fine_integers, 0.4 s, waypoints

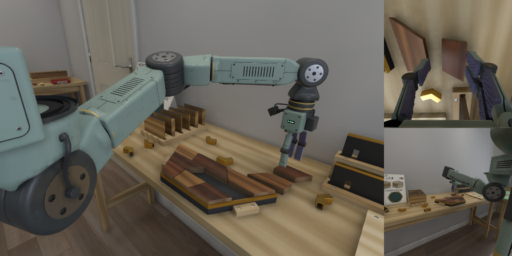R 777 -197 70, -1 0 -100, 99 -15 -1, 60. Camera 176 -309 377, 72 58 -38, 63 -78 2
77748,-19682,6984,-23727,-20480,77,5989

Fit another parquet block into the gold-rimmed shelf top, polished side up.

78723,-20871,6477,-23868,-20536,-40,5990
